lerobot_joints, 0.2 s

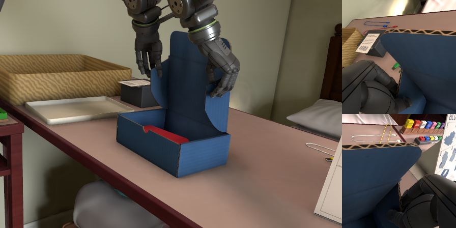R joints 100 25 -115 101 66 -77 139, 548 -85 973, 7 28 -96, 61 -77 -18, 0, tips 19 37 102, 16 50 107, 3 39 104, -10 36 101, -23 40 92. L joints 106 27 -122 104 69 -73 144, 541 115 972, 9 -27 -96, -55 -82 18, 0, tips 18 -36 103, 17 -49 107, 4 -41 103, -10 -37 101, -23 -40 92. Torso joints 762. Base. Camera -1 -614 1124, 61 74 -27, 79 -61 10
{"right_j1.pos": 100.3, "right_j2.pos": 25.1, "right_j3.pos": -114.9, "right_j4.pos": 101.0, "right_j5.pos": 66.4, "right_j6.pos": -77.3, "right_j7.pos": 138.9, "right_grip.pos": 0, "right_thumb_x.pos": 19.3, "right_thumb_y.pos": 37.0, "right_thumb_z.pos": 102.4, "right_index_x.pos": 16.3, "right_index_y.pos": 50.1, "right_index_z.pos": 107.3, "right_middle_x.pos": 3.3, "right_middle_y.pos": 39.2, "right_middle_z.pos": 103.8, "right_ring_x.pos": -9.6, "right_ring_y.pos": 36.5, "right_ring_z.pos": 100.8, "right_little_x.pos": -23.3, "right_little_y.pos": 40.2, "right_little_z.pos": 91.9, "left_j1.pos": 105.9, "left_j2.pos": 27.2, "left_j3.pos": -122.3, "left_j4.pos": 104.4, "left_j5.pos": 69.4, "left_j6.pos": -73.3, "left_j7.pos": 143.7, "left_grip.pos": 0, "left_thumb_x.pos": 18.2, "left_thumb_y.pos": -35.9, "left_thumb_z.pos": 103.4, "left_index_x.pos": 16.8, "left_index_y.pos": -48.7, "left_index_z.pos": 107.2, "left_middle_x.pos": 4.1, "left_middle_y.pos": -41.2, "left_middle_z.pos": 103.0, "left_ring_x.pos": -10.1, "left_ring_y.pos": -37.2, "left_ring_z.pos": 100.6, "left_little_x.pos": -23.4, "left_little_y.pos": -39.5, "left_little_z.pos": 91.8, "t1.pos": 762.4, "forward.pos": 0.0, "left.pos": 0.0, "turn_left.pos": 0.0}

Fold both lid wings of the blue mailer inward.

{"right_j1.pos": 102.1, "right_j2.pos": 25.1, "right_j3.pos": -120.7, "right_j4.pos": 107.7, "right_j5.pos": 61.0, "right_j6.pos": -73.4, "right_j7.pos": 148.4, "right_grip.pos": 0, "right_thumb_x.pos": 12.3, "right_thumb_y.pos": 56.8, "right_thumb_z.pos": 91.5, "right_index_x.pos": 15.3, "right_index_y.pos": 25.0, "right_index_z.pos": 96.2, "right_middle_x.pos": 4.0, "right_middle_y.pos": 35.6, "right_middle_z.pos": 101.8, "right_ring_x.pos": -9.6, "right_ring_y.pos": 35.8, "right_ring_z.pos": 100.2, "right_little_x.pos": -23.2, "right_little_y.pos": 40.2, "right_little_z.pos": 91.8, "left_j1.pos": 105.8, "left_j2.pos": 27.4, "left_j3.pos": -125.7, "left_j4.pos": 110.8, "left_j5.pos": 62.0, "left_j6.pos": -71.8, "left_j7.pos": 152.7, "left_grip.pos": 0, "left_thumb_x.pos": 14.7, "left_thumb_y.pos": -60.2, "left_thumb_z.pos": 90.5, "left_index_x.pos": 15.7, "left_index_y.pos": -22.4, "left_index_z.pos": 95.4, "left_middle_x.pos": 4.0, "left_middle_y.pos": -39.5, "left_middle_z.pos": 102.5, "left_ring_x.pos": -10.0, "left_ring_y.pos": -36.9, "left_ring_z.pos": 100.4, "left_little_x.pos": -23.5, "left_little_y.pos": -39.5, "left_little_z.pos": 91.8, "t1.pos": 762.0, "forward.pos": 0.1, "left.pos": 0.0, "turn_left.pos": 0.0}
